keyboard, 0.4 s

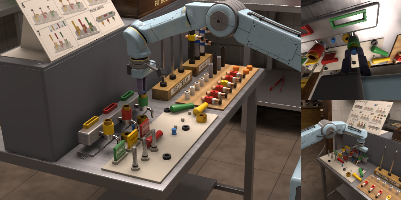R -56 627 1559, 0 100 0, 45 0 89, 15. Base. Camera 741, -2 39 92, 100 4 0

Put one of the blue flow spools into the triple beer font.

> q1 z11
